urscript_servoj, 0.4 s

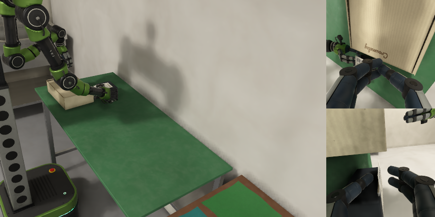R joints -4 14 51 54 -68 -105, 515 31 78, 7 100 -1, 1 0 100, 26, tips 0 -22 145, 12 21 146, -12 21 147. L joints 15 -12 128 -8 -107 -99, 390 245 198, 17 -50 -85, -6 85 -52, 0, tips 0 4 145, 12 -5 146, -12 -6 146. Torso joints 795. Base. Camera -262 -1655 1071, 54 66 -52, 81 -58 9
servoj([-0.0706, 0.2396, 0.8883, 0.9510, -1.1899, -1.8350]) # right
rq_move(203) # right
set_thumb([0.000, -0.022, 0.145]) # right
set_index([0.012, 0.021, 0.146]) # right
set_middle([-0.012, 0.021, 0.147]) # right
servoj([0.2679, -0.2121, 2.2261, -0.1421, -1.8744, -1.7358]) # left
rq_move(255) # left
set_thumb([0.000, 0.004, 0.145]) # left
set_index([0.012, -0.005, 0.146]) # left
set_middle([-0.012, -0.006, 0.146]) # left
set_torso([0.795])
set_base([0.000, 0.000, 0.0000])

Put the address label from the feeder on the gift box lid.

servoj([-0.0993, 0.2419, 0.8874, 0.9565, -1.1693, -1.8168]) # right
set_thumb([0.000, -0.022, 0.146]) # right
rq_move(254) # left
set_thumb([0.000, 0.001, 0.144]) # left
set_index([0.012, -0.003, 0.145]) # left
set_middle([-0.012, -0.005, 0.146]) # left
set_base([0.000, 0.000, -0.0001])
